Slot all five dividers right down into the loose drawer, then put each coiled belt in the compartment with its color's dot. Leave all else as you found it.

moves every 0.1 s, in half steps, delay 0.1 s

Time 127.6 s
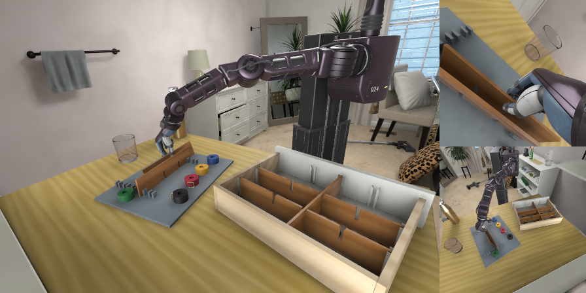C523 R448585433519598490413521545003t513530605i520545605m505545605r492534555l482533550e524516443

Ri499495498l501500498
Rt501512496m500493497l501500498
Rr500500498l501500498
Rr500500498l500500498
R508496501r500500498l500500498
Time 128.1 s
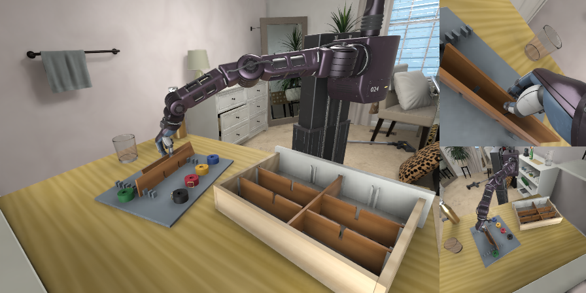C523 R448585433519598490413521545002t513531604i520546605m506545606r492533552l483533547e524516443

hold
Rr500500498l500500498
R506498499
hold
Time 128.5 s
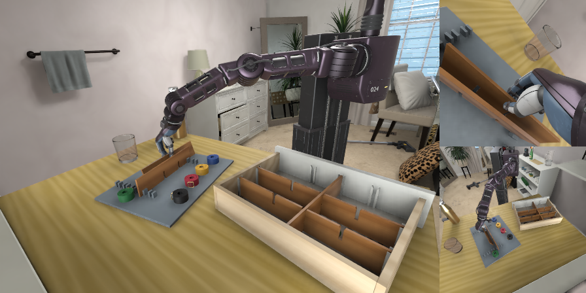C523 R449585433519598490413521545002t513531604i520546605m506545606r492533549l482533545e524515444

R504490499m499493496r500501498l500501499e499508504
R502476500e501500508
R499454504e498490514
R501434504
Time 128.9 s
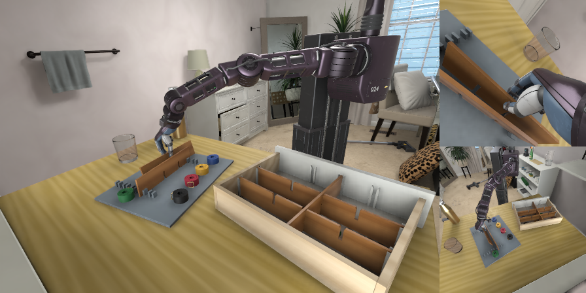C523 R448581433519598490413521545002t513531604i520546605m506545605r492534548l482534544e524515445

R504414503
R506400499r499501499l500501499
R520398489502502502500
R545410472503506507500
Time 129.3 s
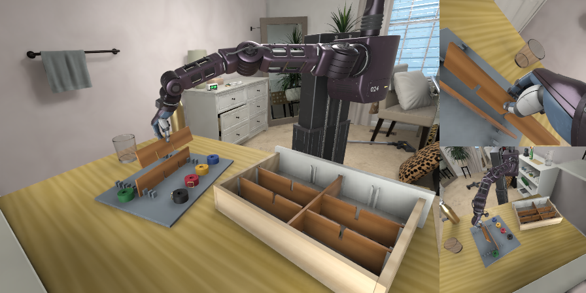C523 R448564433518598491413521545002t513531604i520546605m506545605r491535547l482535543e525503448

R574434453504508511500
R601462435508510515500
R619484421509512518500
R626496416509514518500
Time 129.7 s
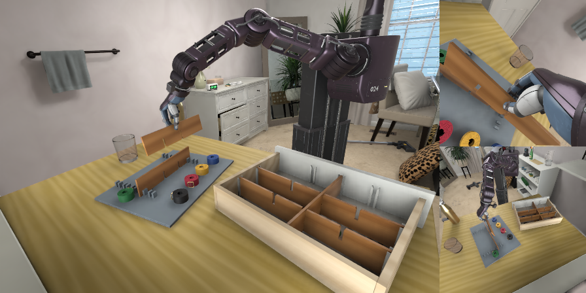C523 R464555422509600495415510551002t513531604i520546605m506544605r491535547l482535543e533479447

R626500416510514516500
R624500420508514513500
R622502420508514511500
R622500420507516509500
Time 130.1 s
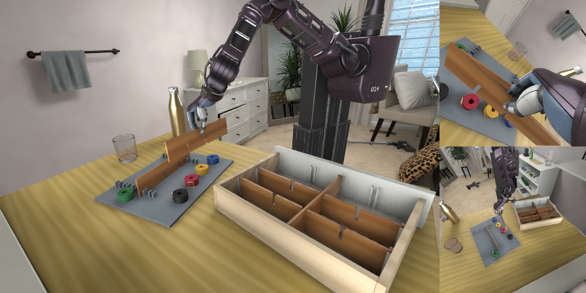C523 R487555407498600501419498559002t513531604i520546605m506544605r491535547l482535543e542468433

R622502420505516507500
R622502420503516505500e531496430
R620502419502516502500e533500428
R620502419500516498500e547500420
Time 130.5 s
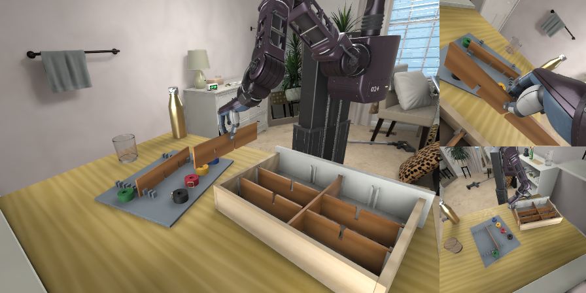C523 R509555392494600505425492566002t513531604i520546605m506544605r491535547l482535543e548466420

R620504419498516498500e553502421
R620504419497514495500e567500417
R611512426496514497500e563508423
R595530436497512495500e547524430
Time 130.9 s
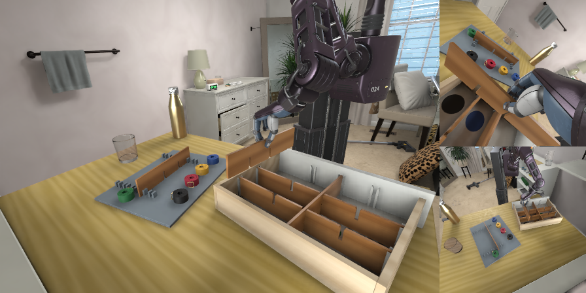C523 R531556377495600505431493572002t513531604i520546605m506544605r491535547l482535543e560466405

R568546456496510497500e522536447
R534548475
R511538492
hold
